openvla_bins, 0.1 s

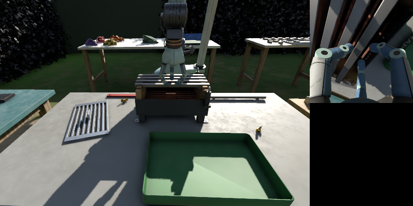R 75 -97 687, 3 78 62, -4 62 -78, 38, tips 0 -27 147, 24 14 147, -23 14 147. Base. Camera 451, -2 -87 -50

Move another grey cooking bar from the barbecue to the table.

128 134 131 128 128 128 69 128 128 128 128 128 128 128 128 128 128 128 128
